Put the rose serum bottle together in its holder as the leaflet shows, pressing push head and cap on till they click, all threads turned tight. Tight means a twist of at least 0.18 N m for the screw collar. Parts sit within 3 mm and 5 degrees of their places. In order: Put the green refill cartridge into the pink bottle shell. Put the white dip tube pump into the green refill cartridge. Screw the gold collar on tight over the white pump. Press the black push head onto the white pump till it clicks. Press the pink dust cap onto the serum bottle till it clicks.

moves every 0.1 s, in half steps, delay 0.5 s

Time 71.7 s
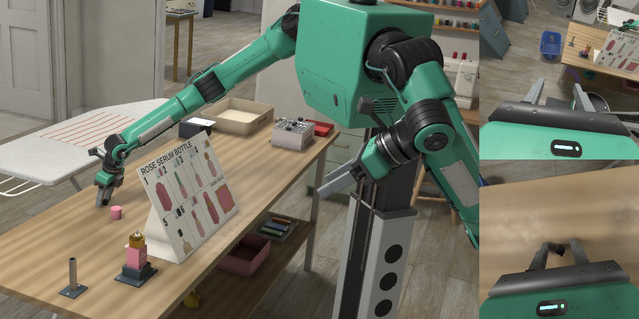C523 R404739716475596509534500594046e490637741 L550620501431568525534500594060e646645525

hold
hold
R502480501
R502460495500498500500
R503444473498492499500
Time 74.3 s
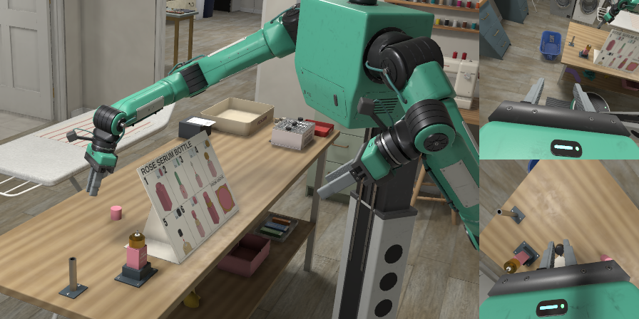C523 R414692631478597486442499582018e474627718 L550620501431568525534499594060e646645525

R547536484498482499500
R521532496500492500500
R506520501
hold
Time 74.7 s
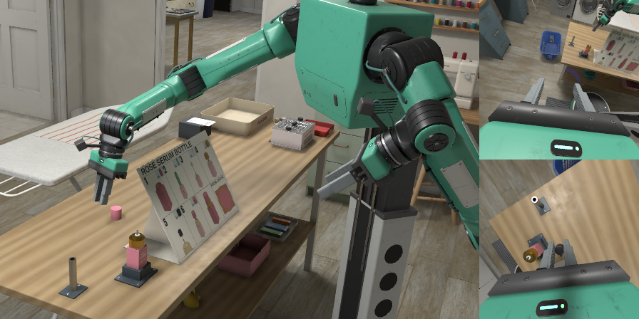C523 R425693615483597480423499564018e473628710 L550620501431568525534499594060e646645525

R501498503
hold
hold
hold
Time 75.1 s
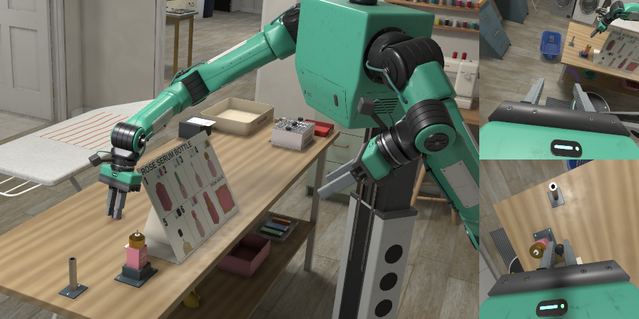C523 R432700612485597479418500557018e475631709 L550620501431568525534499594060e646645525

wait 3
R502498505
hold
hold
R501498503
hold
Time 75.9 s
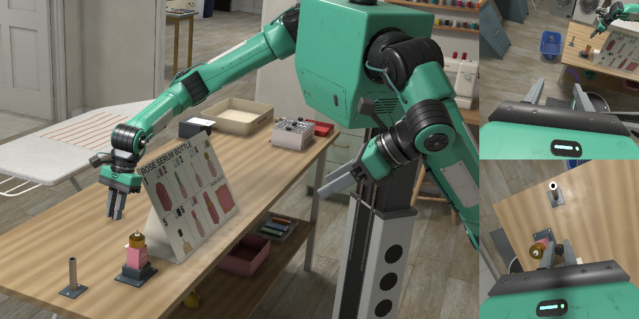C523 R432700612485597479418500557018e475631709 L550620501431568525534499594060e646645525

R504498502
R515498496
R529500489
R548502482
R561502477
R556504479
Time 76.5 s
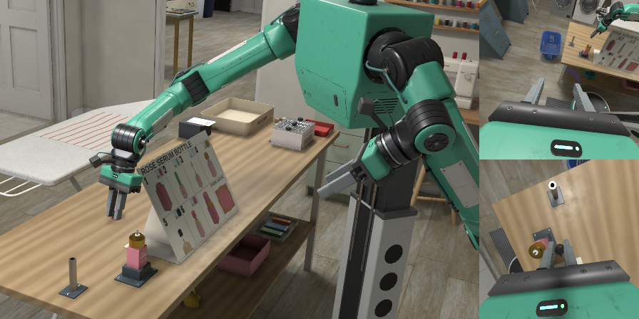C523 R432700613485597479418500557018e476631709 L550620501431568525534499594060e646645525

R542506484
R526508492
R512512499
R504508502
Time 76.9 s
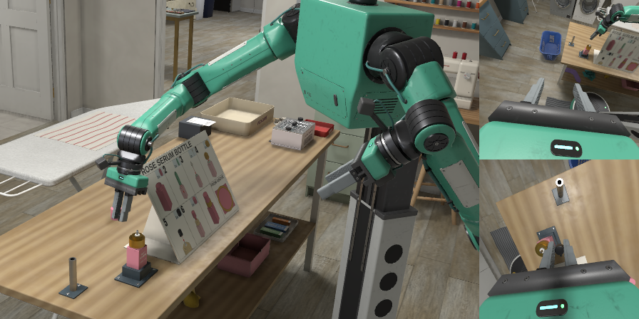C523 R439700609485597479418500557018e477634708 L550620501431568525534499594060e646645525

hold
hold
hold
hold
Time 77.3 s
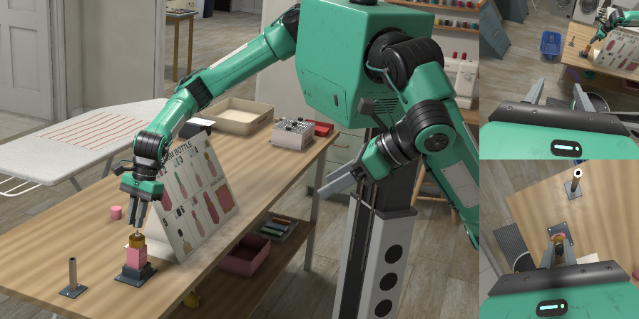C523 R447702606485597479418500557018e478636707 L550620501431568525534499594060e646645525

R501502503
R501504503
R502506501
R502508501
R501512503
R501516503
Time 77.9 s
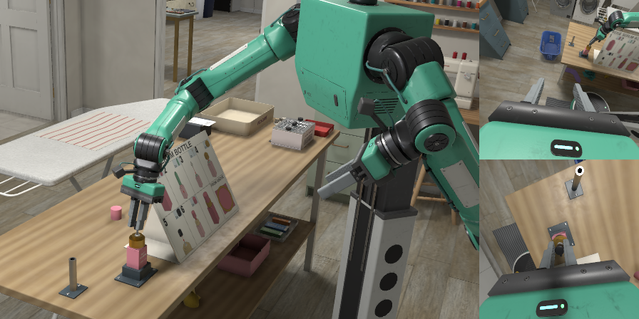C523 R447703606485597479418500557018e479636707 L550620501431568525534499594060e646645525

R501522503
R501526503
R501524503
hold
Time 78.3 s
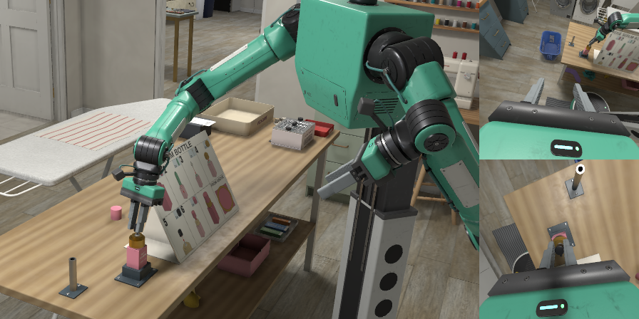C523 R447705605485597479418500557018e479636706 L550620501431568525534499594060e646645525

hold
R501524503
R501530503
R501532503
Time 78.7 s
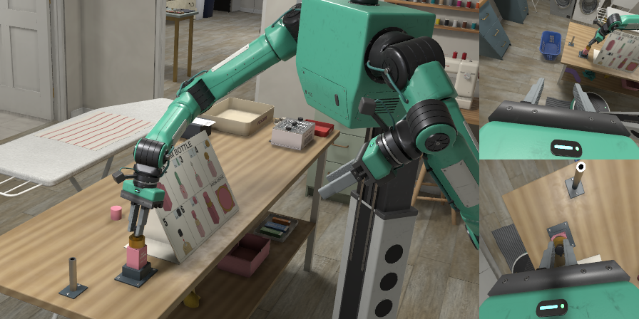C523 R447706605485596479418500557018e479637706 L551620501431568525534499594060e645645525

hold
hold
hold
R502506505
R502494505
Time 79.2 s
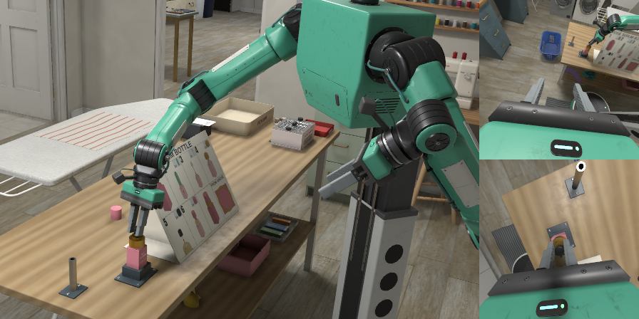C523 R447708605485596478418500557019e480638705 L551620501431567525534500594060e645645524

R501484503
R501478498
hold
R502492501
hold
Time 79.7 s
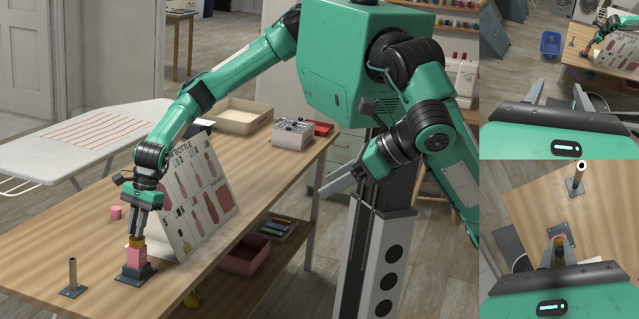C523 R447708605485597479418500557018e480638706 L550620501431568525534499594060e645645524

hold
hold
R502502505
R504508506
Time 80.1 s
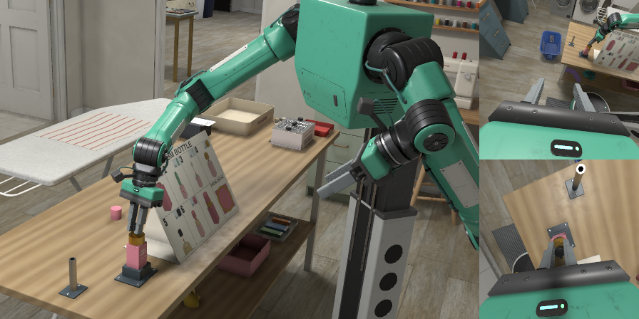C523 R447705605485597479418500557018e479637706 L550620501431568525534499594060e646645525

R504510506
R503508503
R501504503
R501500503500500500540
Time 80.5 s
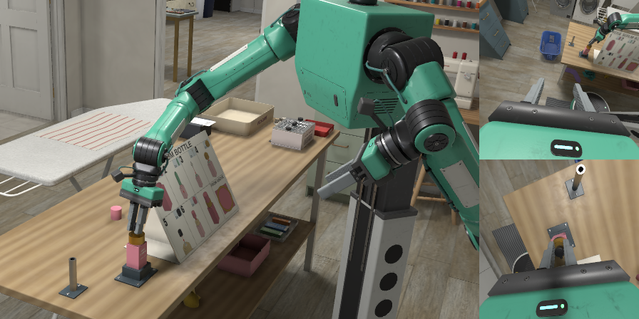C523 R447705605485597479418500557018e479637706 L550620501431568525534499594060e646645525

R501498503500500500540
R501498503500500500532
hold
R503496503
